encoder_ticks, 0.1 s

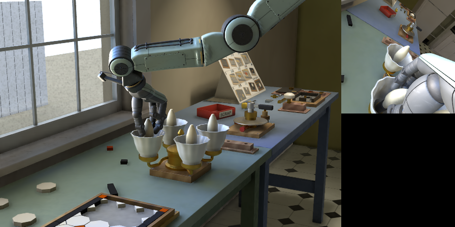R joints 6 42 41 -29 -107 128, 637 -167 954, 0 0 -100, -73 -68 0, 28, tips 19 33 149, 32 79 150, 8 80 150, -13 52 67. Torso joints 819. Base. Camera 712 1388 1377, -9 -97 -23, -100 10 0
2119,2531,2515,1722,827,3505,28,19,33,149,32,79,150,8,80,150,-13,52,67,819,0,0,2048

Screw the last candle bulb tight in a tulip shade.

2113,2501,2571,1700,828,3447,32,19,30,149,32,83,150,8,83,150,-13,52,67,819,0,0,2048
